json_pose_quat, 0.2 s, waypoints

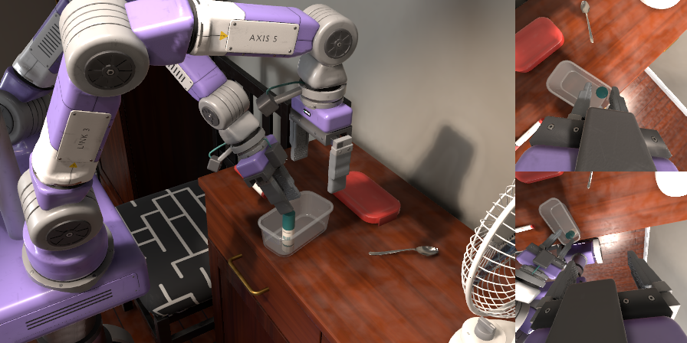R 407 -338 280, 0 0 -100, 0 -100 0, 94. L 429 -222 125, 36 -43 -83, -79 -62 -1, 35. Camera -50 -945 801, 41 71 -57, 87 -50 -1
{"right": {"position": [0.407, -0.338, 0.280], "rotation": [0.000, -1.000, 0.000, 0.000], "gripper": 0.094}, "left": {"position": [0.429, -0.222, 0.125], "rotation": [0.123, 0.859, -0.419, 0.267], "gripper": 0.035}}

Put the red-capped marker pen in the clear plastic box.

{"left": {"position": [0.440, -0.182, 0.135], "rotation": [0.082, 0.850, -0.470, 0.222], "gripper": 0.042}}
